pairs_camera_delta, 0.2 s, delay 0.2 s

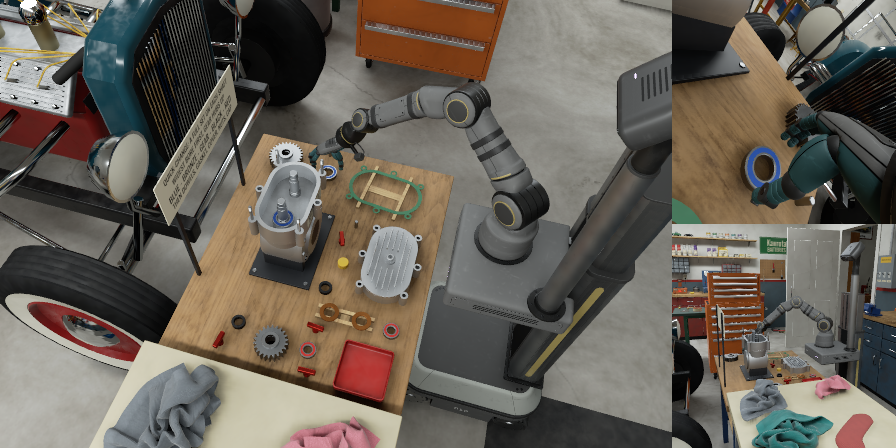R -26 -173 1651, 0 56 83, -99 -9 6, 67, tips 13 -1 105, 18 79 105, 3 79 106. Base. Camera 2028, 1 -56 -83

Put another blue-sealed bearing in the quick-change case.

position x=+1 y=+14 z=+23 grip=-3 thumb thumb_x=+0 thumb_y=+3 thumb_z=+0 index index_x=+0 index_y=-2 index_z=+0 middle middle_x=+0 middle_y=-2 middle_z=+0 | base forward=+0 left=+0 turn_left=+0.0
